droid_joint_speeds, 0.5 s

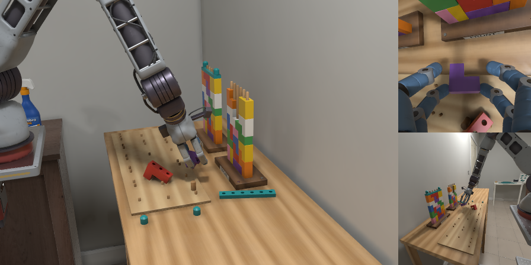R joints 30 35 119 65 32 7, 769 -150 915, 38 34 -86, -1 -93 -37, 61, tips 19 -38 146, 18 38 147, -18 29 148, -18 -30 148. Torso joints 453. Camera 498 -1220 1386, 24 91 -35, 96 -27 -4

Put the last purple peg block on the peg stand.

[0.03, 0.27, -0.67, -1.19, 0.89, 1.84, 0.51, 0.000, 0.000, 0.000, 0.000, 0.000, 0.000, 0.000, 0.000, 0.000, 0.000, 0.000, 0.000, 0.000]
